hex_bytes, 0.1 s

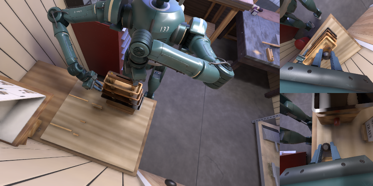R -176 793 402, 52 85 -8, -15 0 -99, 26. L 37 481 292, 0 100 1, 18 1 -98, 26. Base. Camera 828, 11 90 43, 99 -12 0

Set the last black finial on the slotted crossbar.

800800800800800800FFF7F87FE80D8037FC576A19800800800
